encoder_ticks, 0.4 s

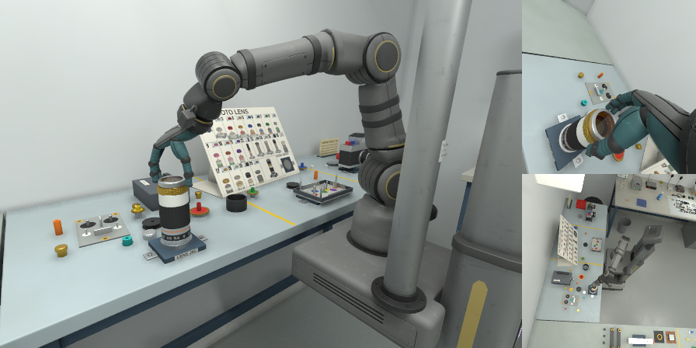R joints -56 9 14 95 -34 53 59, 290 413 152, -1 -1 -100, 91 42 -1, 65, tips 13 1 105, 20 78 106, 6 79 106. Torso joints 461. Base. Camera -223 624 314, 73 -63 -27, -65 -76 2
1414,2155,2207,3128,1661,2656,2725,65,13,1,105,20,78,106,6,79,106,461,0,0,2048

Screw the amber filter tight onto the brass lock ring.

1624,2134,2266,3155,2197,2518,1754,64,13,1,105,20,78,106,6,77,106,461,0,0,2048
